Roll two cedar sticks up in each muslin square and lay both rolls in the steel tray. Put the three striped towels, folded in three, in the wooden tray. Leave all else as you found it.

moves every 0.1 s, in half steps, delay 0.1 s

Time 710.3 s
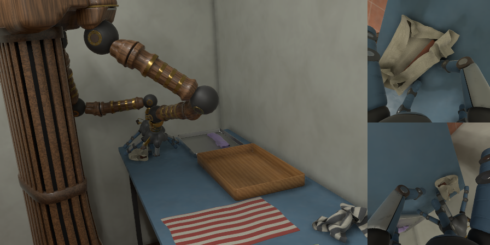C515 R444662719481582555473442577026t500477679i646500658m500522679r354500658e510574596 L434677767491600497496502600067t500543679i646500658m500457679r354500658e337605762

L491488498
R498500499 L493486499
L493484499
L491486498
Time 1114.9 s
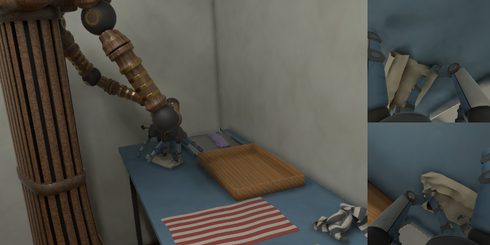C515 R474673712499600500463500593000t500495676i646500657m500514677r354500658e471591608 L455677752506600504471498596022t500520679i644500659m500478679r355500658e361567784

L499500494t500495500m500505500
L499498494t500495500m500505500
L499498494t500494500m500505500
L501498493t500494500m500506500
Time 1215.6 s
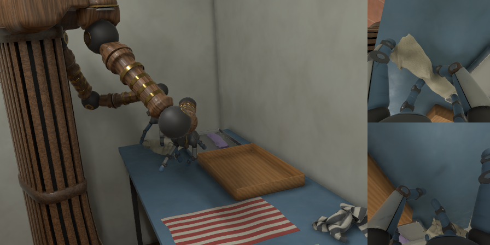C515 R485660666487597520430476567025t500478679i646500657m500522679r354500658e482581549 L456659745493600498493501600032t500524679i616500677m500472679r384500677e359599768

L497498513503470505500
L496498515505468504500e506496502
L496500515503468503500e506486518
L496500515502468504500e508480525
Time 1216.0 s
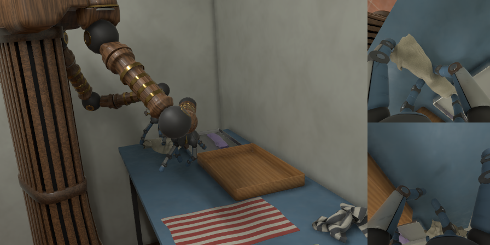C515 R485660666487597520430476567025t500478679i646500657m500522679r354500658e482581549 L455659748490600499469498595032t500524679i616500677m500473679r384500677e360599769

L496498515502470504500e508480525
L496498515502470504500e507480523
L496498515502468504500e508480522
L497498513502468504500e507488511
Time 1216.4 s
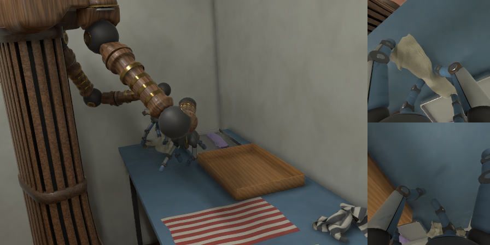C515 R485660666487597520430476567025t500478679i646500657m500522679r354500658e482581549 L455659751487599498446495584032t500524679i616500677m500473679r384500677e362594774

L496498515502468504500e507490511
L494500513503468505500e509482518
L495500516505470507500e512476523
L497498516505470507500e514478521
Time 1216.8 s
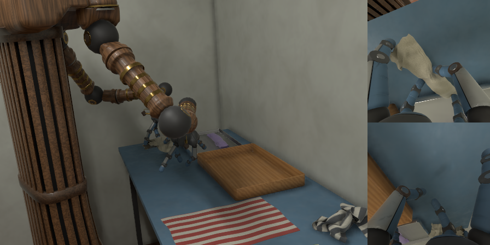C515 R485660666487597520430476567025t500478679i646500657m500522679r354500658e482581549 L454660755484599497427490568032t500524679i616500677m500473679r384500677e363591777

L497498516503470505500e513486513
L496500515503470505500e511486512
L496500515505468507500e513482516
L496498515505468507500e512486510
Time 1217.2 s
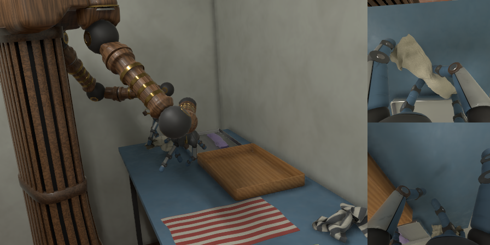C515 R485660666487597520430476567025t500478679i646500657m500522679r354500658e482581549 L454660758480598496414484548032t500524679i616500677m500473679r384500677e366588780

L497498516506470505500e512486510
L496500515506470505500e513482513
L496502515505468507500e512486510
L499500514505470507500e515484510
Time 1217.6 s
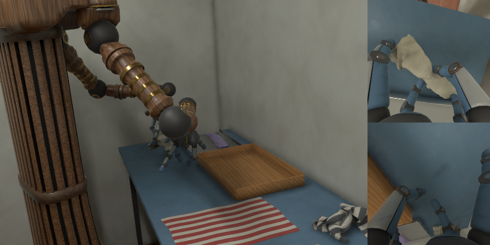C515 R485660666487597520430476567025t500478679i646500657m500522679r354500658e482581549 L453660762476597495406478524032t500524679i616500677m500473679r384500677e368585782

L499502514505470507500e518480512
L499504514507470508500e518486507
L500504513507470508500e519498495
L500504513507470508500e522500492
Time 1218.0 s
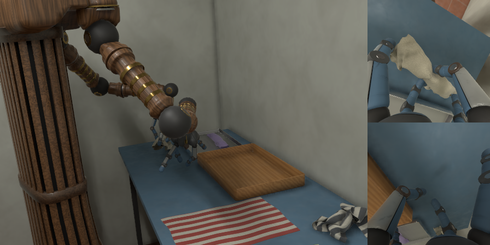C515 R485660666487597520430476567025t500478679i646500657m500522679r354500658e482581549 L454661765471596493404471500032t500524679i616500677m500473679r384500677e371582783

L500506513508472509500e523490500
L500506510507478508500e523484506
L499502507503484505500e518484507
L497500503
